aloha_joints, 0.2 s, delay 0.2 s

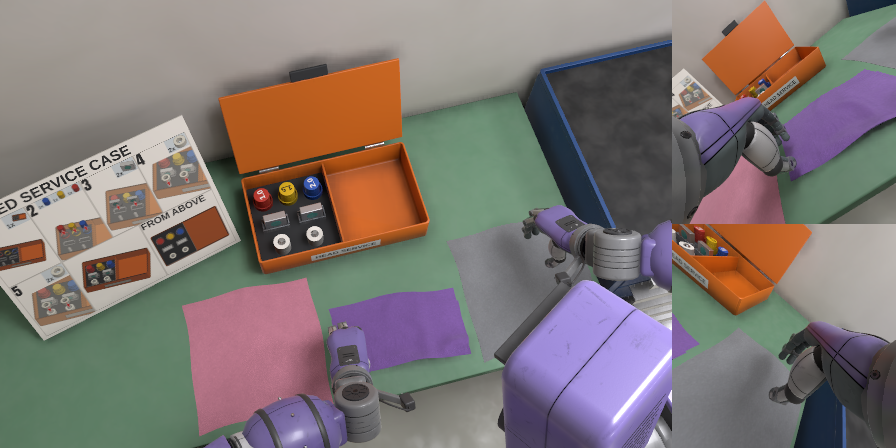R joints 107 80 -110 138 38 -60 73, 393 -250 108, 2 0 -100, 100 2 2, 48, tips 15 15 125, 24 78 125, 6 79 125, -10 40 66. L joints 89 62 -114 143 4 -69 91, 355 140 47, 14 -3 -99, -96 23 -15, 27, tips 15 -26 124, 21 -68 125, 4 -68 125, -13 -69 121. Torso joints 493. Base. Camera 69 255 1300, 39 -13 -91, -38 -93 -3
[1.559, 1.079, -1.990, 2.488, 0.072, -1.197, 1.581, 0.29, 0.015, -0.026, 0.124, 0.021, -0.068, 0.125, 0.004, -0.068, 0.125, -0.013, -0.069, 0.121, 1.870, 1.393, -1.917, 2.408, 0.657, -1.056, 1.273, 0.50, 0.015, 0.015, 0.125, 0.024, 0.078, 0.125, 0.006, 0.079, 0.125, -0.010, 0.040, 0.066, 0.493, 0.000, 0.000, 0.000]

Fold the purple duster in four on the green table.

[1.708, 1.098, -2.004, 2.395, 0.309, -0.881, 1.272, 0.50, 0.015, -0.015, 0.124, 0.021, -0.078, 0.125, 0.004, -0.079, 0.125, -0.013, -0.079, 0.121, 1.870, 1.392, -1.917, 2.408, 0.657, -1.056, 1.274, 0.50, 0.015, 0.015, 0.125, 0.024, 0.078, 0.125, 0.006, 0.079, 0.125, -0.010, 0.040, 0.066, 0.493, 0.000, 0.000, 0.000]
